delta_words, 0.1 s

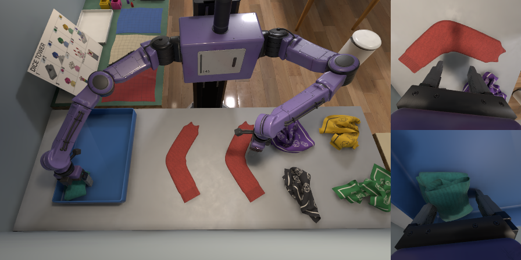R -541 952 174, -1 97 -25, 100 1 0, 90. L 244 860 315, 0 100 0, 30 0 95, 60. Base. Camera 1757, -1 91 42, 100 1 0

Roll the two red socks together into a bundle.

R up 3 away 1 tipaway 0 L right 0
